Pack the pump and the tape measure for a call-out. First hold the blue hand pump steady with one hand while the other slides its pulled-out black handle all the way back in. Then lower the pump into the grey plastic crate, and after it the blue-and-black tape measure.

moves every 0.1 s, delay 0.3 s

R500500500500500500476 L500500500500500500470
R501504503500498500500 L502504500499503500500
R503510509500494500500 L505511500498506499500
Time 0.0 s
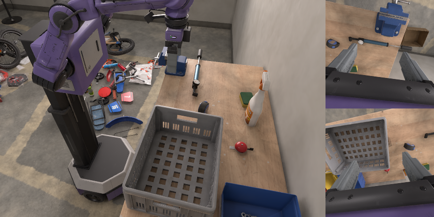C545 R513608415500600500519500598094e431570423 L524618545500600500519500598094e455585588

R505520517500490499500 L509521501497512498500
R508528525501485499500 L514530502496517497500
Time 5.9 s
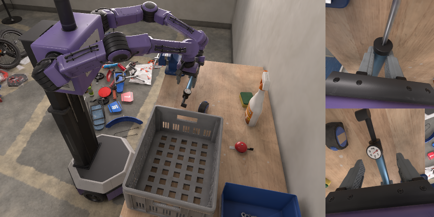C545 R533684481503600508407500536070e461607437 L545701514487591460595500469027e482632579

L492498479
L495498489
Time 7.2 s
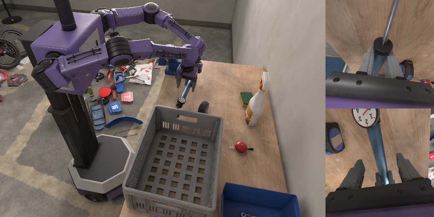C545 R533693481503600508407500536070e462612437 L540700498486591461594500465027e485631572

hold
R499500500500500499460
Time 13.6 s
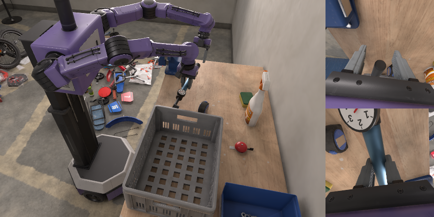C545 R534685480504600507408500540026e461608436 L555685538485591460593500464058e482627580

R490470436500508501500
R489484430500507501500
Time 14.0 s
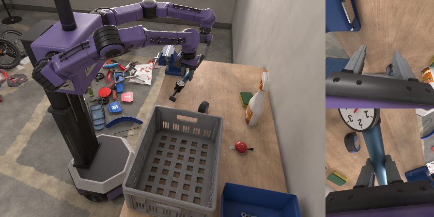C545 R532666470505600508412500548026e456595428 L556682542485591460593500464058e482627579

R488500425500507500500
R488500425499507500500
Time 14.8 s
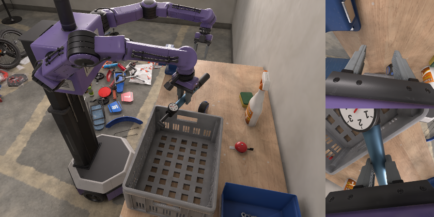C545 R526662424505600507420500560026e443587401 L556682541485591461593500464058e482627579

R488500427500506500500e486506477
R489501428499506500500
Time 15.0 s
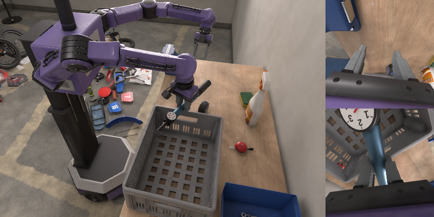C545 R524663412506600507422500563026e440588395 L556682541485591461593500464058e482627579

R489500432499506500500
R491500443499505500500
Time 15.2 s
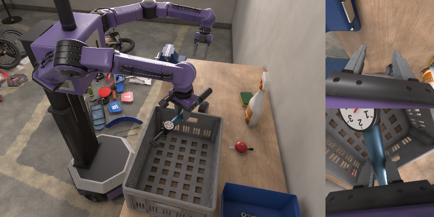C545 R522663401506600507424500566026e438589390 L556682541485591461593500464058e482627579

R492500456499504500500
R495500473
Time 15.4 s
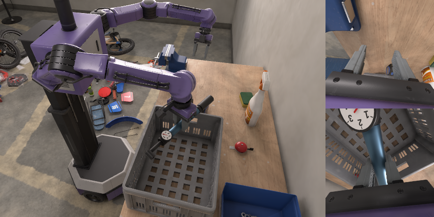C545 R521663389506600507427500568026e435590387 L556682541485591461593500464058e482627579

hold
R499499496500501500500
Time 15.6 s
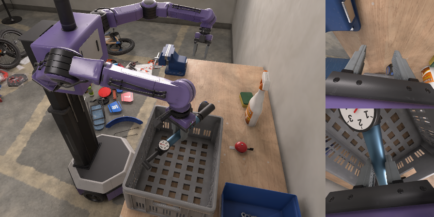C545 R519663379506600506429500570026e434591384 L556682541485591461593500464058e482627579

hold
hold
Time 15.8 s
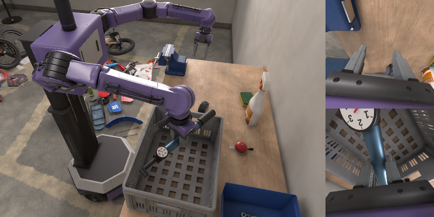C545 R518664373506600506430500571026e433592382 L556682541485591461593500464058e482627579

R500499500
hold
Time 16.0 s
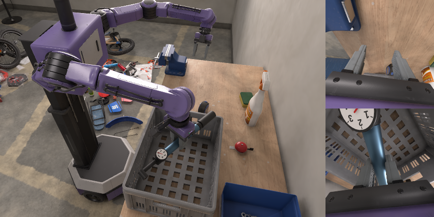C545 R518664372506600506430500572026e433593382 L556682541485591461593500464058e482627579

R500505500
R500517501
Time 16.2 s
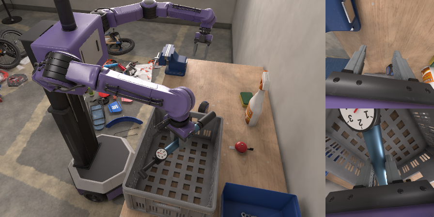C545 R518664372506600506431500572026e433593382 L556682542485591461593500464058e482627579

R500534501
R500550500
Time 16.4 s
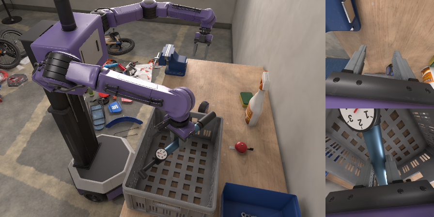C545 R518664372506600506431500572026e433593382 L556682541485591461593500464058e482627579

R500561500 L500500500
R499567500
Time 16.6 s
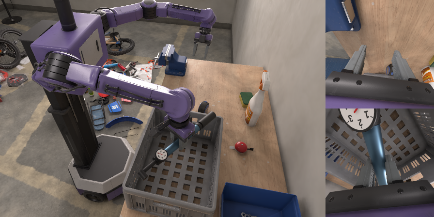C545 R518665372506600506431500572026e434593382 L556682541485591461593500464058e482627579

R499569500
R499568500
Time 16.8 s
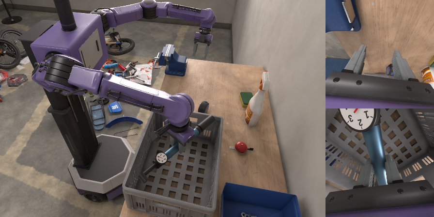C545 R518672372506600506431500572026e435596381 L556682542485591461593500464058e482627579

R499560500
R499549500
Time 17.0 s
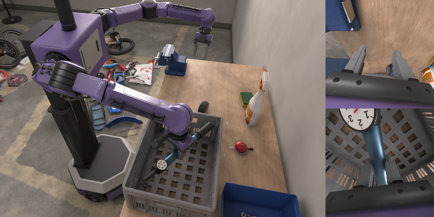C545 R518683372506600506431500572026e437600379 L556682541485591461593500464058e482627579

R500537500
R500526501
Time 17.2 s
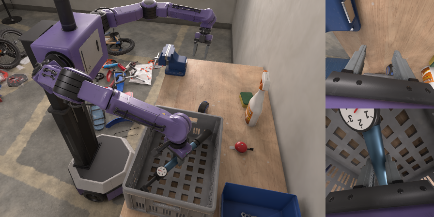C545 R518694372506600506431500572026e439605378 L556682541485591461593500464058e482627579

R500517501
hold
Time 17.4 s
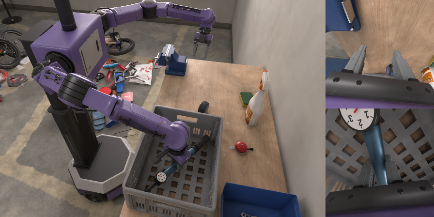C545 R518703372506600506431500572026e441609378 L556682541485591461593500464058e482627579

R499504500500500500534
hold
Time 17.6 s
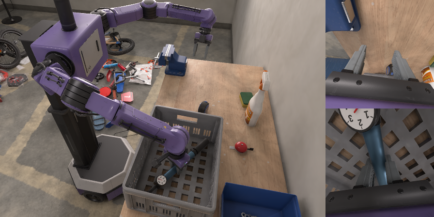C545 R518708372506600506431500572026e442612378 L556682541485591461593500464058e482627579

hold
hold
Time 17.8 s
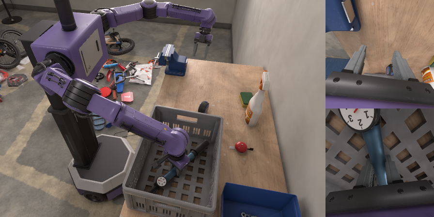C545 R518710372506600506431500572026e443613378 L556682542485591461593500464058e482627579

hold
hold
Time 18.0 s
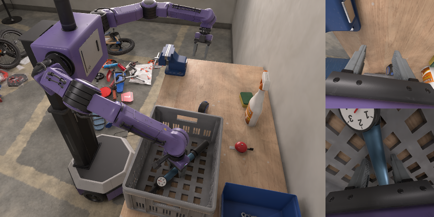C545 R518710372506600506431500572060e443613378 L556682542485591461593500464058e482627579

R500487500e499491502
R500473500e496483503
R500454501
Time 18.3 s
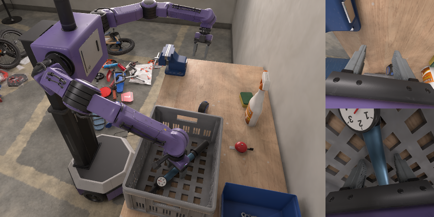C545 R518710372506600506431500572060e443614378 L556682542485591461593500464058e482627579

R500441501
R500432501
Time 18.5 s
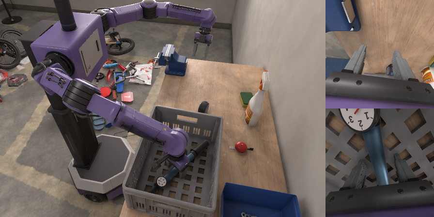C545 R518709372506600506431500572060e443613378 L556682541485591461593500464058e482627579

R500428501
R501428504
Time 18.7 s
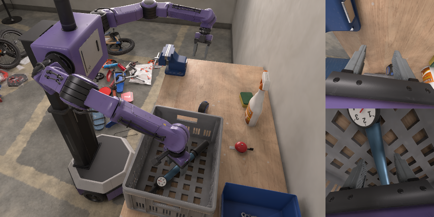C545 R518702372506600506431500572060e441609378 L556682541485591461593500464058e482627579

R503430510500499500520
R509438524501499500500
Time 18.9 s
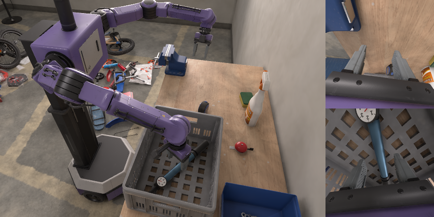C545 R518691372507600506431500572060e439604379 L556682542485591461593500464058e482627579

R515448540502499499500
R521465554503499498500
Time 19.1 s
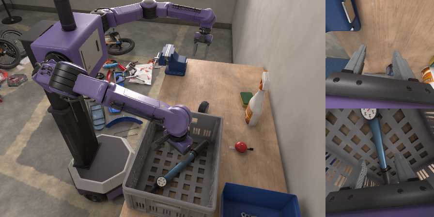C545 R518679372507600506431500572060e436599379 L556682541485591461593500464058e482627579

R525480563503499497500
R526492568504499497500e518495525
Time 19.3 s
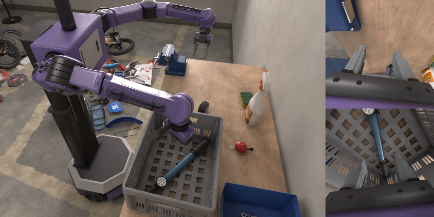C545 R520669376507600506430500572060e435595381 L556682541485591461593500464058e482627579

R527498569504499496500
R527500570504499496500
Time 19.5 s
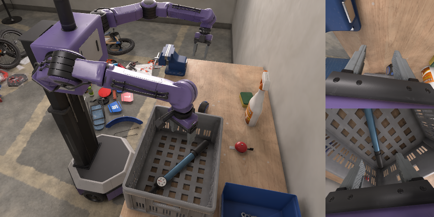C545 R523664384508599508430500571080e436593385 L556682542485591461593500464058e482627579

R527500570504499496500
R527499570504499496500
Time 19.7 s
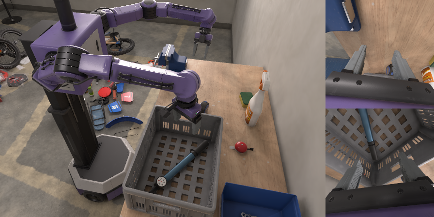C545 R527662395510599510430500571080e439592388 L556682542485591461593500464058e482627579

R527500570504499496500
R527500569504499496500
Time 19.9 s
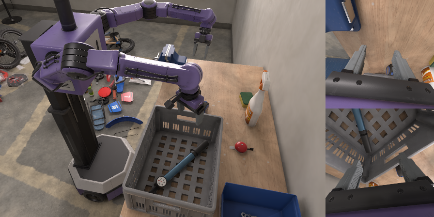C545 R531663406512599512429500571080e442591393 L556682542485591461593500464058e482627579

R527501569504499496500
R526504569504499496500
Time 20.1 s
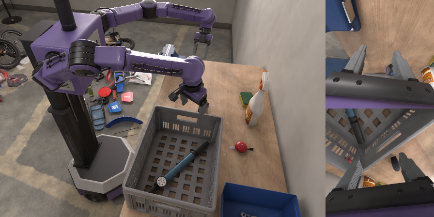C545 R535662418513598514429500570080e446592397 L556682542485591461593500464058e482627579

R526510567504498496500
R523524560504498496500
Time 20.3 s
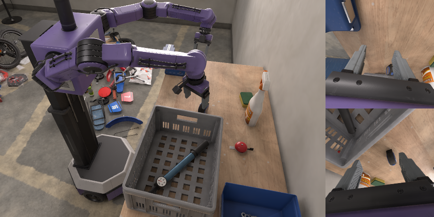C545 R540662429515598516428500570080e449594402 L556682542485591461593500464058e482627579

R520539550505499495500
R514553534505499495500e515527513
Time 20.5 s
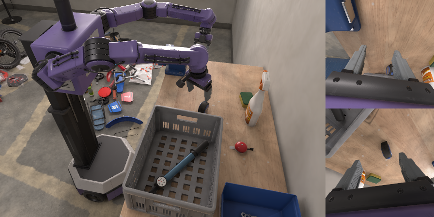C545 R544663440517597518428500569080e453596408 L556682542485591461593500464058e482627579

R509560519505499495500
R504555507
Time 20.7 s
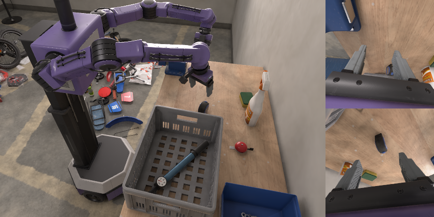C545 R547666449518596520427500568080e457600414 L556682542485591461593500464058e482627579

R501544502502499497500
R500528499
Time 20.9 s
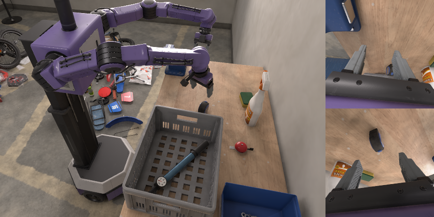C545 R549675455520595522427500568080e459604417 L556682542485591461593500464058e482627579

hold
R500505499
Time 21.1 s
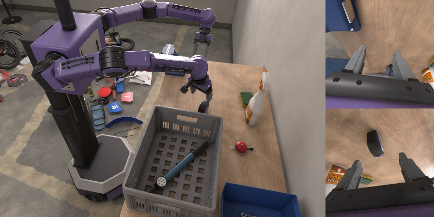C545 R550684457522595524426500567080e461608417 L556682542485591461593500464058e482627579

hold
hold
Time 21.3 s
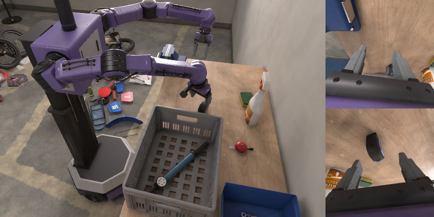C545 R550688457522594525426500567080e462611417 L556682541485591461593500464058e482627579

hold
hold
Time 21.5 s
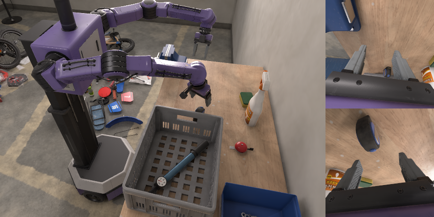C545 R550689456523594525426500567080e462611416 L556682542485591461593500464058e482627579

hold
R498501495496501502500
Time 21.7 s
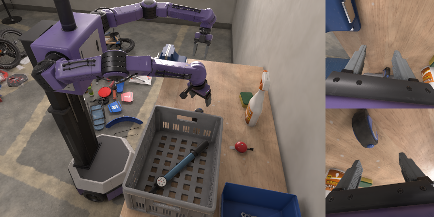C545 R550689456523594525426500567080e462611416 L556682542485591461593500464058e482627579

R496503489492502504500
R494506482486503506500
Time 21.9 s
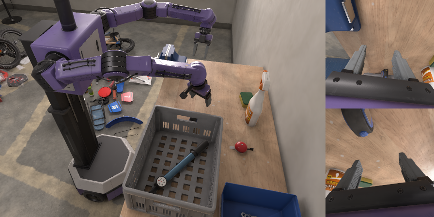C545 R550689456523594525426500567080e462611416 L556682542485591461593500464058e482627579

R492509478482504508500
R492514478481504508500
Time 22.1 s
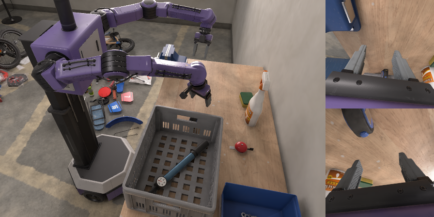C545 R550689456522595523426501568080e462611417 L556682542485591461593500464058e482627579

R494520480483504507500
R498531486
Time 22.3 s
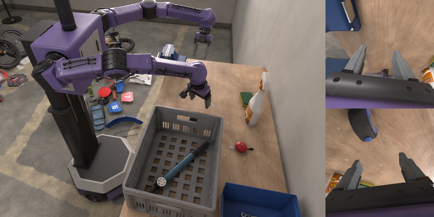C545 R549690453519597516427503569080e462611419 L556682542485591461593500464058e482627579

R501539491
R503542495
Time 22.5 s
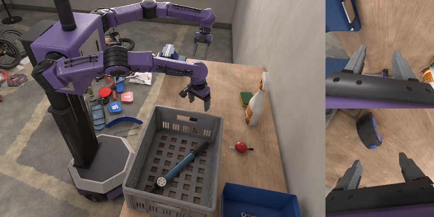C545 R548692449515599505429507570080e463612422 L556682542485591461593500464058e482627579

R504538498
R503525499
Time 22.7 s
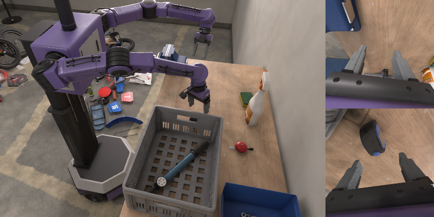C545 R547697447513599499430510570080e464614425 L556682542485591461593500464058e482627579

R502513500
hold
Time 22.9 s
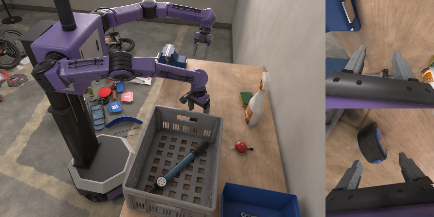C545 R548704446512599498430510570080e465619426 L556682542485591461593500464058e482627579

R500501500500500500460
R500500500500500500460
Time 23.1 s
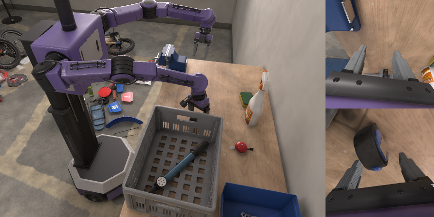C545 R548708446512599498430510570080e465624427 L556682542485591461593500464058e482627579

R500500500500500500460
R500500500500500500460
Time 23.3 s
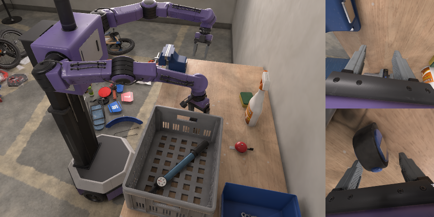C545 R549709446513599498430510570079e466625427 L556682542485591461593500464058e482627579

hold
hold
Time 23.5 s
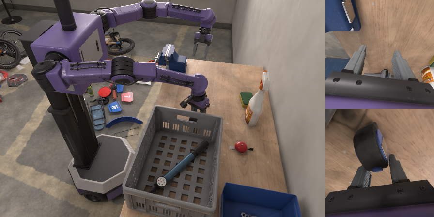C545 R549709446512599498430510570036e466625427 L556682542485591461593500464058e482627579

hold
hold
R500501500499500500536
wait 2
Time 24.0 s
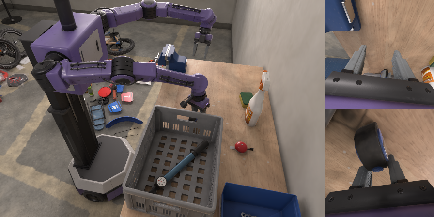C545 R549709446512599498430510570036e466625427 L556682542485591461593500464058e482627579

R500500500500500500500
R498499498500502501500
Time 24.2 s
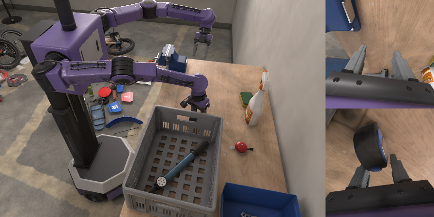C545 R549709446512599498429510570060e466625427 L556682542485591461593500464058e482627579

R496499495499504502500
R494500491497507503500
